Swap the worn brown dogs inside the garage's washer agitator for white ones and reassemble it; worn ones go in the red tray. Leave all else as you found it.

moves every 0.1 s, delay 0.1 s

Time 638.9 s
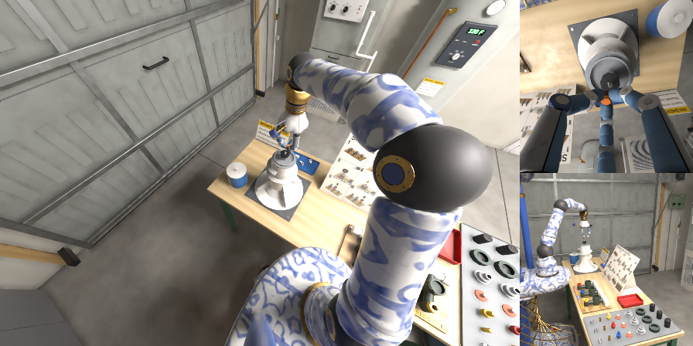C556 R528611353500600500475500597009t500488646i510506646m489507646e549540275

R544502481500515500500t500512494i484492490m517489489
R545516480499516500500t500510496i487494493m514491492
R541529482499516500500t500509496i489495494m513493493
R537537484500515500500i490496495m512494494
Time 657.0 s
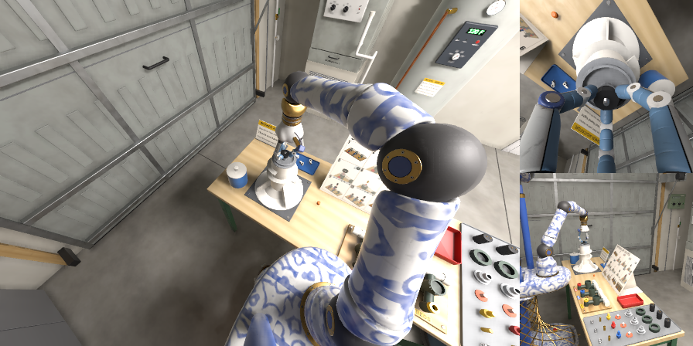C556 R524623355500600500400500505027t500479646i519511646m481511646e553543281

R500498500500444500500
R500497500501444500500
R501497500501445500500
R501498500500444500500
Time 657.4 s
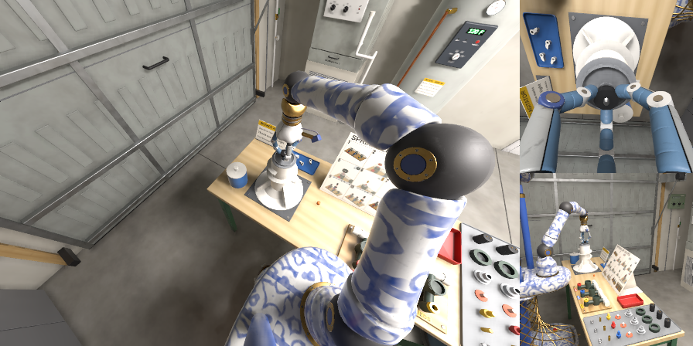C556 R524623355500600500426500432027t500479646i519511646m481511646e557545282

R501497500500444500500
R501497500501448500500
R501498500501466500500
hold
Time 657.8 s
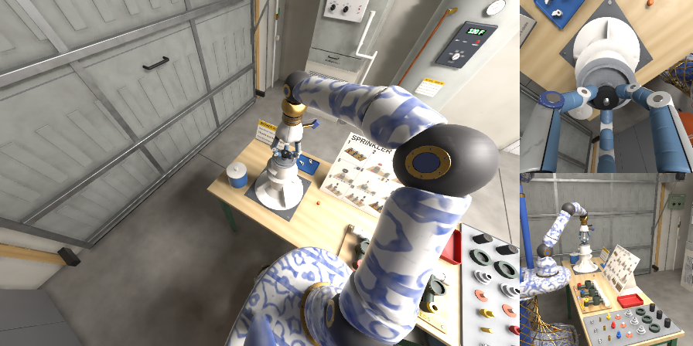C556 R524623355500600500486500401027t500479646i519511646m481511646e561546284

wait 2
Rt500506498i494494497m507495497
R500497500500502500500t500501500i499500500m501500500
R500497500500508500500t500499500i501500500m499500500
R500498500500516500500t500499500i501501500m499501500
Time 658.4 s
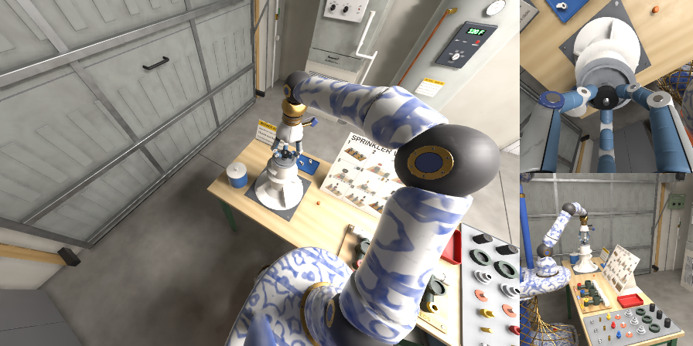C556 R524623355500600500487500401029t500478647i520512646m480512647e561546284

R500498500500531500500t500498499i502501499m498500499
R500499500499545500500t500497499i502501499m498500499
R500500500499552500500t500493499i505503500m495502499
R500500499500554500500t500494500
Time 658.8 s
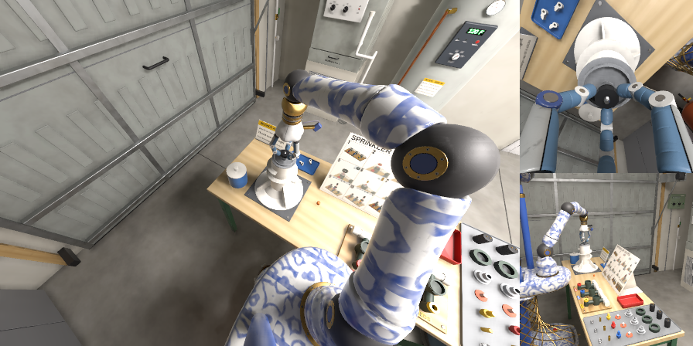C556 R524622355500600500441500419034t500475646i521512646m478513646e557545283

R500500499500554500500t500496501
R500500500500554500500
R500500500499554500500
R500500500499554500500
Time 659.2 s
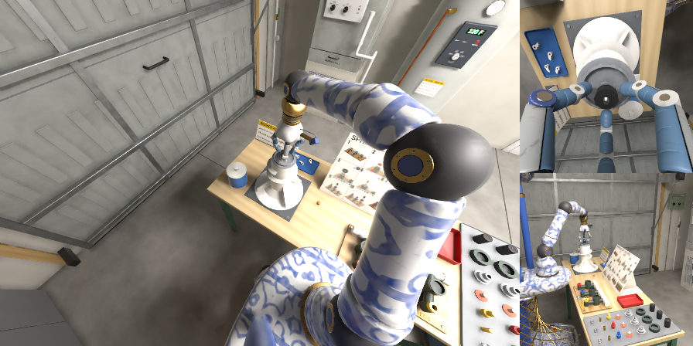C556 R524622355500600500401500484043t500470647i525515646m474515646e553543281

R500500500500554500500
R500500500500555500500
R500500499500554500500
R500500500500554500500
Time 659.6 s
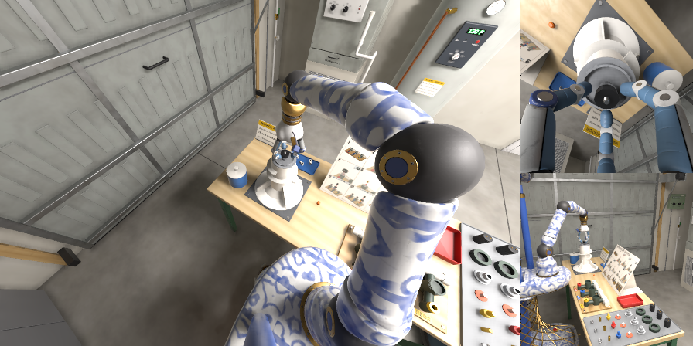C556 R524622355500600500418500558043t500470647i525515646m474515646e549543280

R500500500500554500500
R500499500500555500500
R500500500500554500500
R500500500500554500500
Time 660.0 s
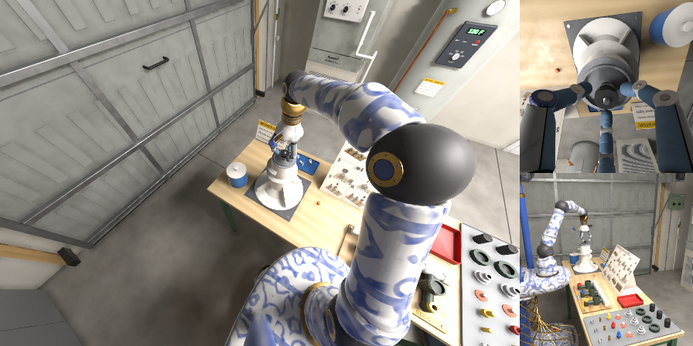C556 R524622355500600500482500598043t500470647i525515646m474515646e546542279

R500500500500554500500
R500499500500554500500
R501500500500554500500
R500500500500554500500
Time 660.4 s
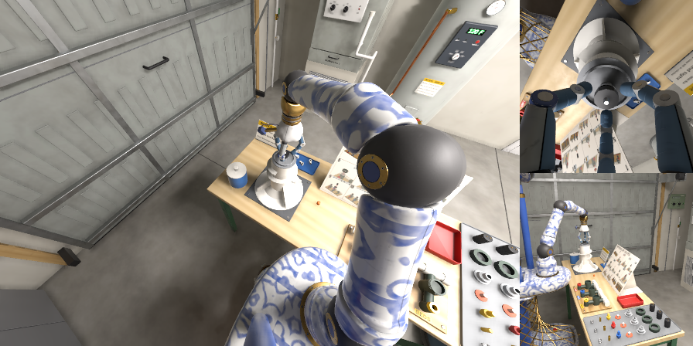C556 R524622355500600500548500588043t500470647i525515646m474515646e543542279

R500500499500554500500
R500499499500554500500
R500500500500554500500
R500500500500554500500
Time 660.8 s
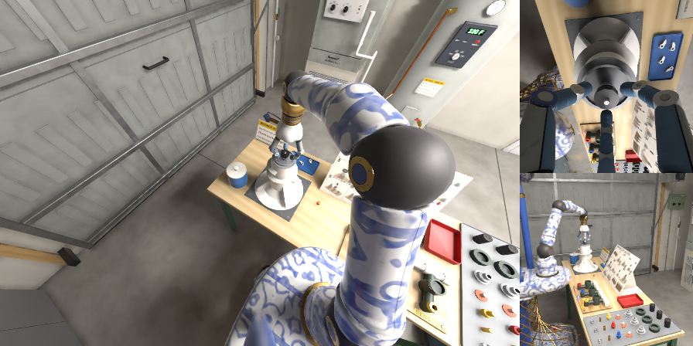C556 R524622355500600500598500520043t500470647i525515646m474515646e540542278

R500500500500554499500
R500499500500554499500t500503500i499499501m501499501
R500500500501554500500t500509500i494496501m506496501
R500500500501551500500t500512500i490494500m510494500
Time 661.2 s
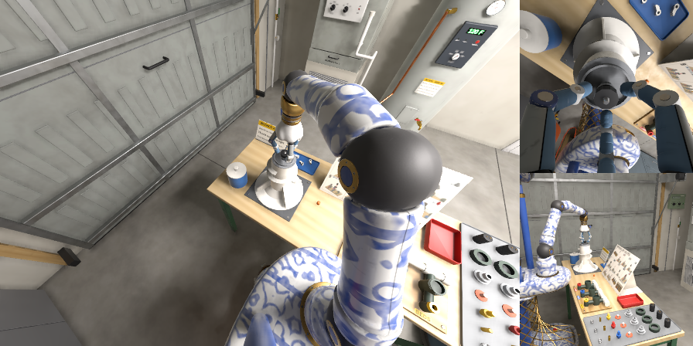C556 R524622355500600500584500445042t500471647i525515647m474515647e536542277

R501500499500536500500t500511500i489494500m511494500
R500500500500518500500t500502499i497498499m503498499
R501500500500506500500t500506496i492496495m507496496
R500501500500499500500t500511493i486492491m513492492
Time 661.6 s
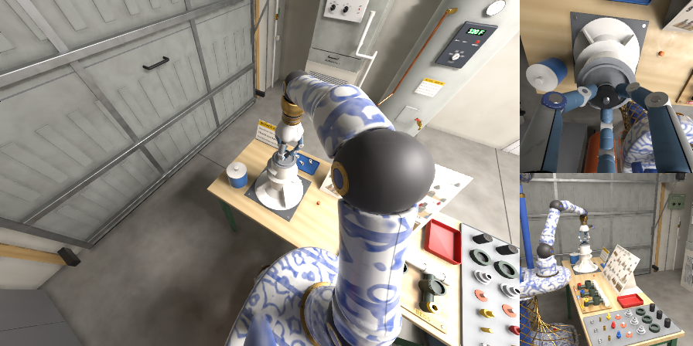C556 R524622355500600500553501415029t500478648i520511648m480512648e535542277

R500500500500479500500t500513493i484491491m515491491
R500499500500457500500m514491492
R500499500500446500500t500512495i486491493m513492493
R500498500500444500500
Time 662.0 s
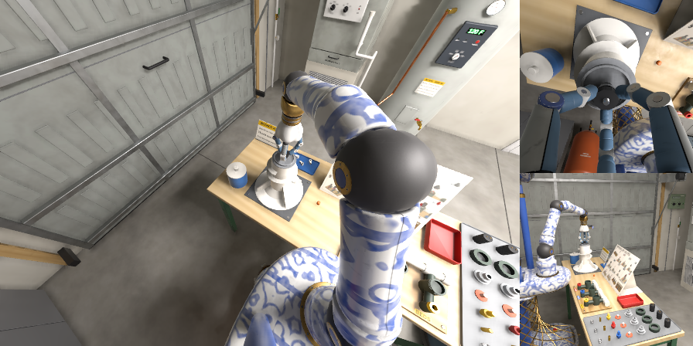C556 R524623355500600500581500441027t500479646i518511646m481511646e537542277

R500498500500444500500i487490493
R500499500500444500500
R500498499500444500500
R500498499500444500500
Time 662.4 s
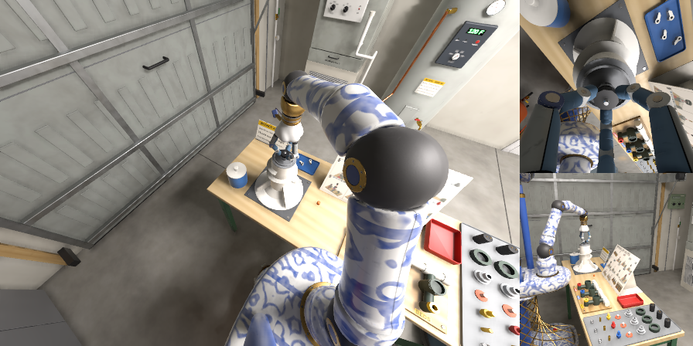C556 R524623355500600500598500518027t500479646i518511646m481511646e540542278

R500498500500444500500
R500498500500444500500
R500498499500444500500
R501498499500444500500
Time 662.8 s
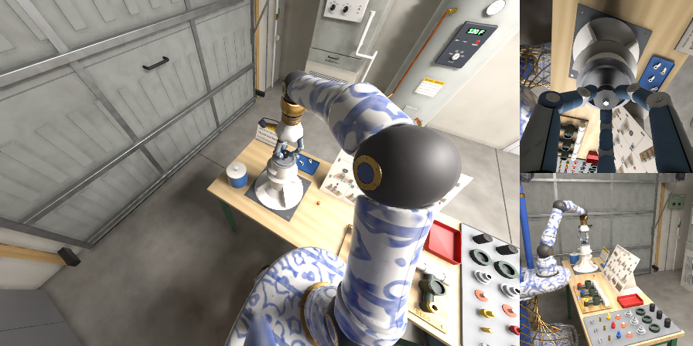C556 R524623355500600500564500577027t500479646i518511646m481511646e543542278

R501498500500444500500
R501498500500444500500i487489492
R500498500500444500500
R500498499500444500500
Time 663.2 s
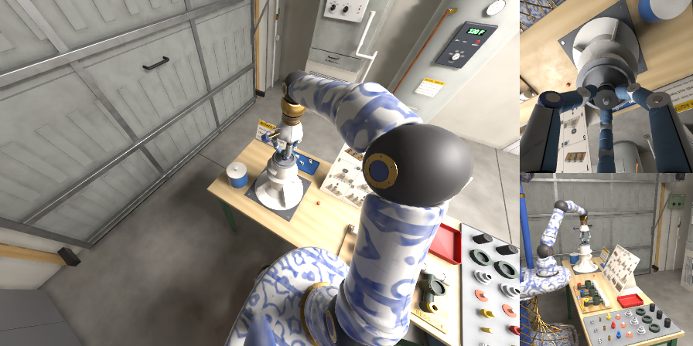C556 R524623355500600501479499598027t500479646i518511646m481511646e547542279

R500498499500444500500
R501498500500444500500
R501498500500444500500
R501498500500444500500
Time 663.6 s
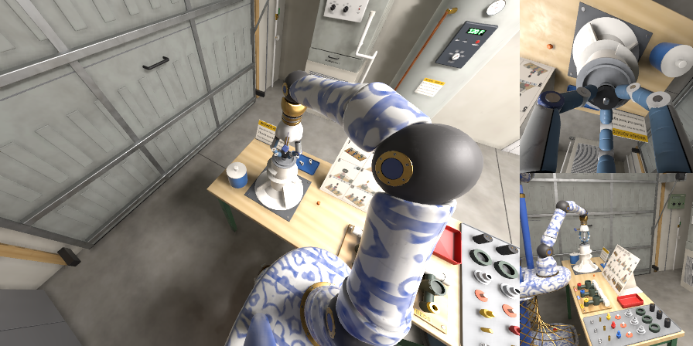C556 R524623355500600500415500553027t500479646i519511646m481511646e551543280

R501498500500444500500
R501498500500445500500
R501498500501444500500
R501497500501444500500
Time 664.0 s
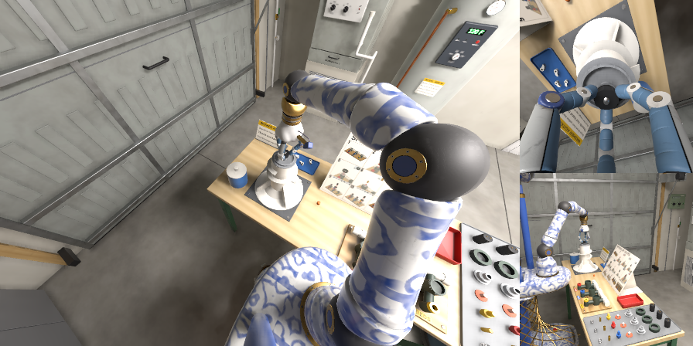C556 R524623355500600500403500476027t500479646i519511646m481511646e555544282

R500497500500444500500i487488492m513491493
R500498500500444500500
R501497500501444500500
R501497500501447500500
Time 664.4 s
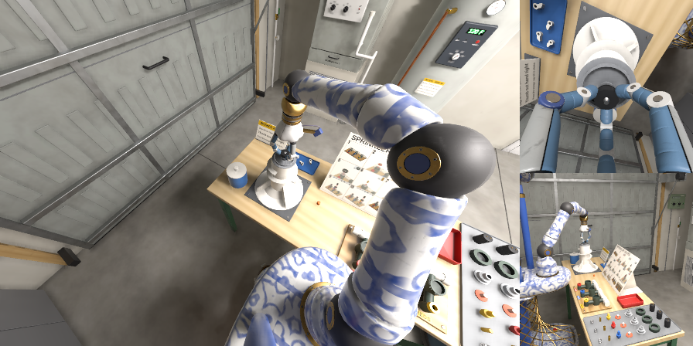C556 R524623355500600500442500419027t500479646i519511646m481511646e558545283

R501497500500467500500
R501497500500487500500
hold
hold
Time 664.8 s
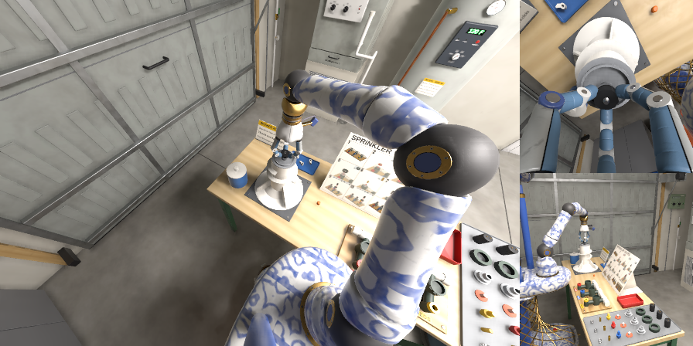C556 R524623355500600500488500401027t500479646i519511646m481511646e561546284

R500500500500500500500
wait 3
R501498500500501500500t500510496i489490494m511492494
R501497500500503500500t500504499i496496498m505497498
R501497500500507500500t500499500i501500500m499500500
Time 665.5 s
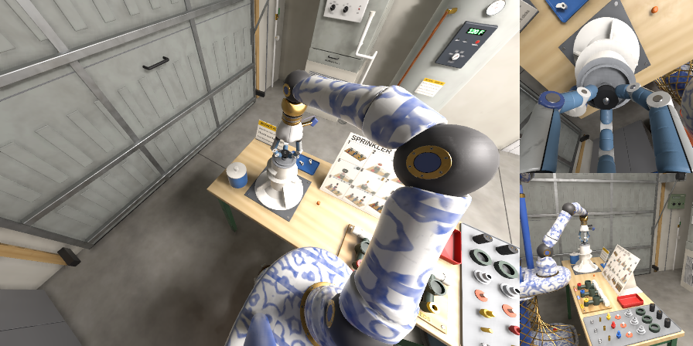C556 R524623355500600500488500401027t500479646i519511646m481511646e561546284

R501497500500515500500i501501500m499500500
R500498500500530500500t500498500i501501500m499500500
R499499500500545500500t500498500i502501500m499500500
R500500500500552500500t500495500i504502500m497501500
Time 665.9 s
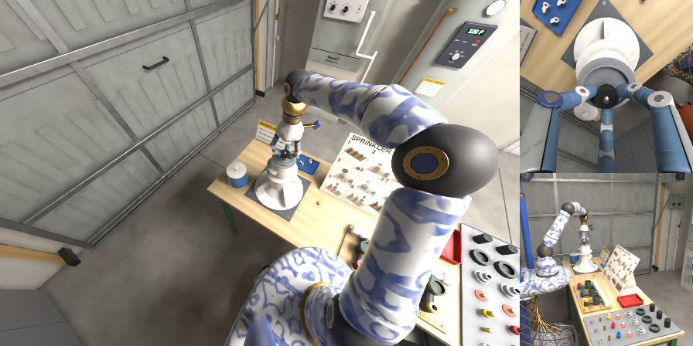C556 R524622355500600500449500414032t500476647i521512646m479512647e558545283

R500500499500554500500t500494500i505503500m496502500
R500500499500554500500m496502500
R500500500500555500500
R500500500500555500500
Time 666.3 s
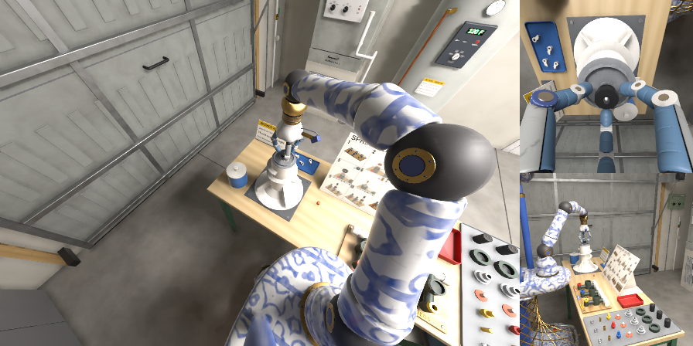C556 R524622355500600501403500474042t500470647i525514646m475514647e554543281

R500500500499554500500
R500500500499554500500
R500500500500554500500
R500500500500554500500
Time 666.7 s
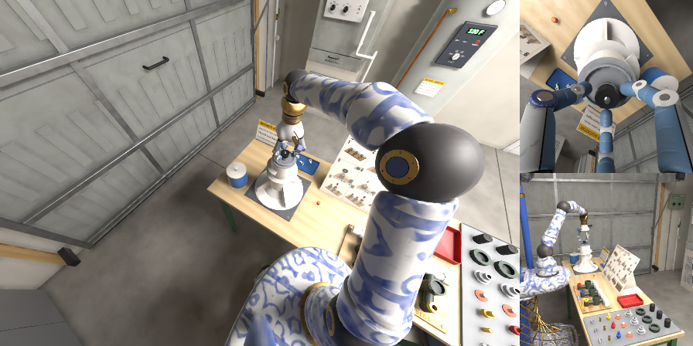C556 R524622355500600500413500550043t500470647i525515646m474515647e550543280

R500500500500554500500
R500500500500554500500
R500500499500554500500
R500500499500554500500
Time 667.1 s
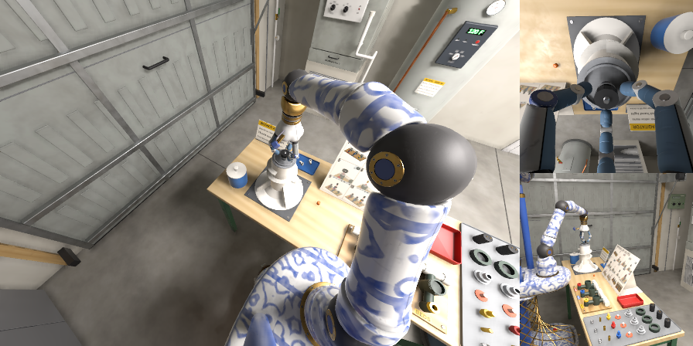C556 R524622355500600500473500596043t500470647i525515646m474515647e547542279

R500500500500554500500
R500499500500554500500
R500499500500554500500
R500500500500554500500
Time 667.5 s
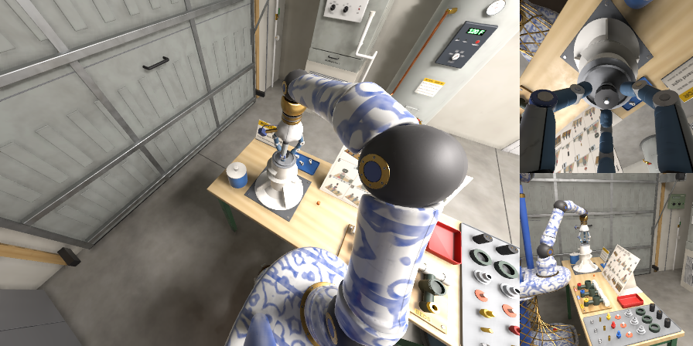C556 R524622355500600500548500588043t500470647i525515646m474515647e543542279

R500500500501554500500
R500500500501554500500
R500500500500554500500
R500500500500554500500
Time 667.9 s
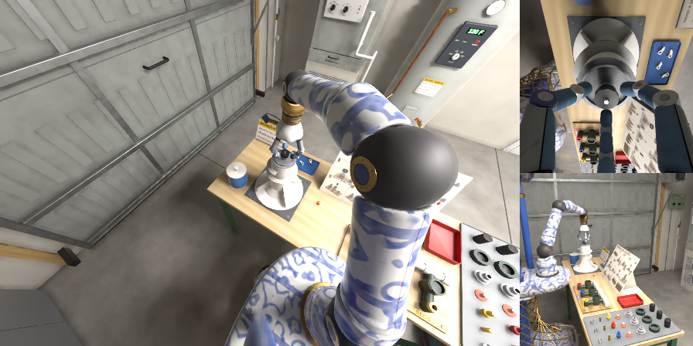C556 R524622355500600500596500529043t500470647i525515646m474515647e540542278

R500500500500554500500
R500499499500554500500
R500499500500554500500t500503500i498499500m503499500
R501500500500554499500t500509500i493496500m508496500
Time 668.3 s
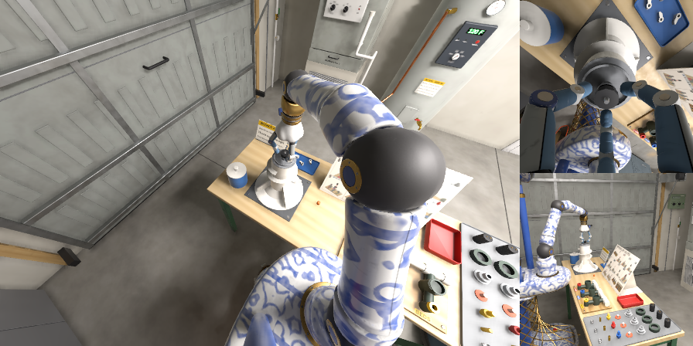C556 R524622355500600500593500463043t500470647i525515646m474515647e538542277

R500500500500551500500t500512500i490494500m511494500
R500500500500535500500t500512500i490494500m510494500
R500500500500518500500t500502499i498499499m503498498
R501500500500507499500t500506496i492496495m507494495
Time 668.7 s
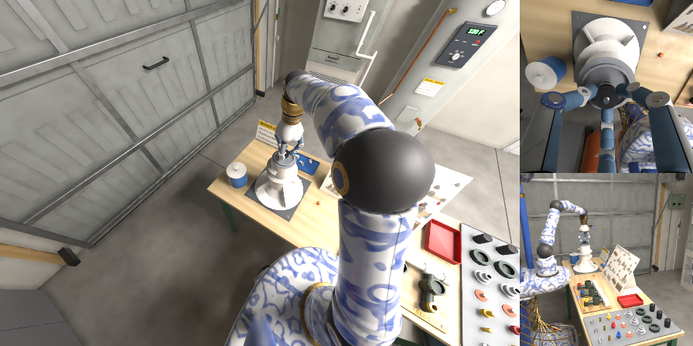C556 R524622355500600500555500416028t500478648i520511648m481512648e535542277

R501501500500499500500t500511493i486493491m513490490
R500500500500478500500t500512494i485492492m515490491
R500499500500457500500m514490492
R500498500500446500500i488492494m514491493
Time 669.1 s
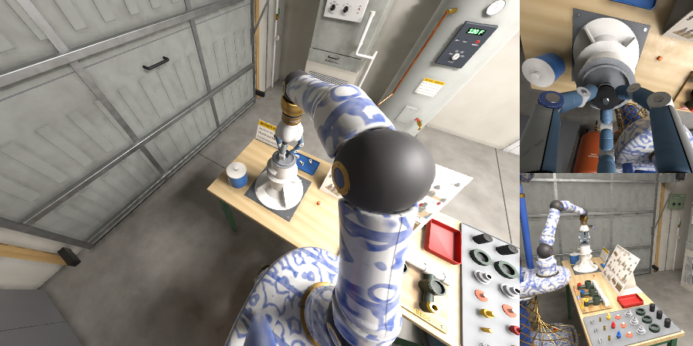C556 R524622355500600500575500433027t500479646i518511645m482511646e536542277

R500498500500444500500
R500498500500444500500i488491494
R500498499500444500500
R500499499500444500500
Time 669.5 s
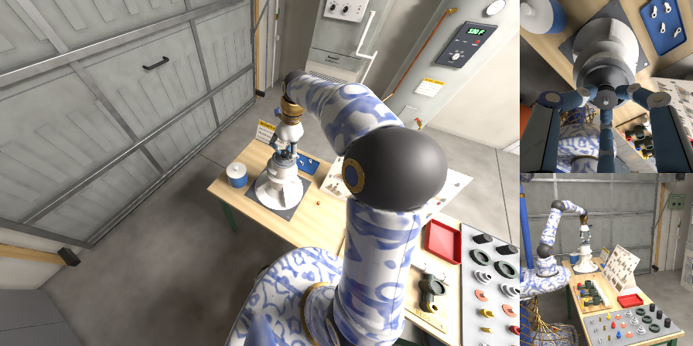C556 R524622355500600500600500507027t500478646i518511646m481511646e539542278

R500499499500444500500
R500498500499443500500
R500498500499444500500
R500498499500444500500
